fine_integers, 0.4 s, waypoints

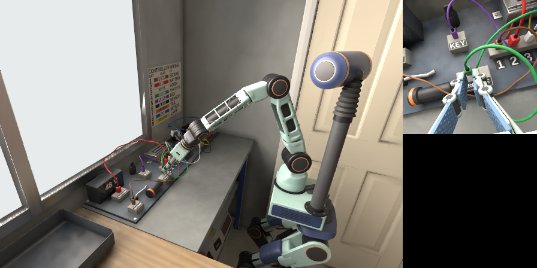R 585 218 84, 58 0 -82, 0 -100 0, 12. Base. Camera 87 1017 678, 35 -85 -40, -92 -39 3
58520,21770,8413,29933,34,9494,1175,0,0,0

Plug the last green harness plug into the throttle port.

58392,21180,7910,29931,60,9531,0,-12,-2,0
